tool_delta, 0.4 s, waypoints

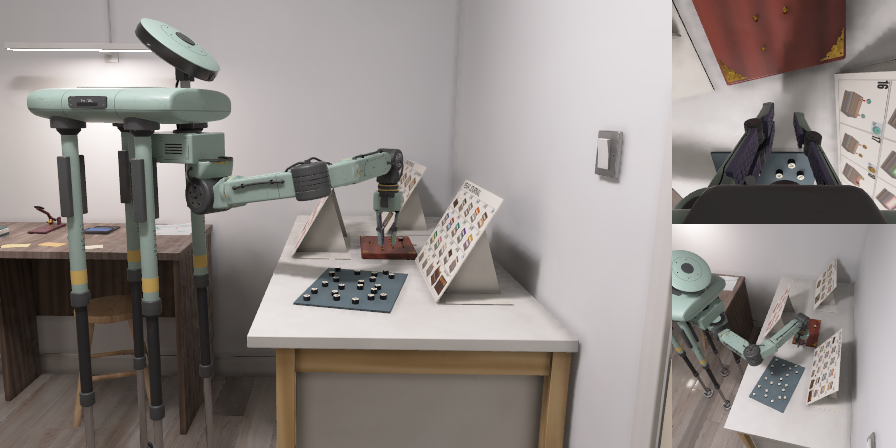R 164 381 1764, 1 100 1, 97 -1 -23, 25. Base. Camera 462, 0 19 98, 100 -1 0

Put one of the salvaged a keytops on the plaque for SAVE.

R346492525501499516500
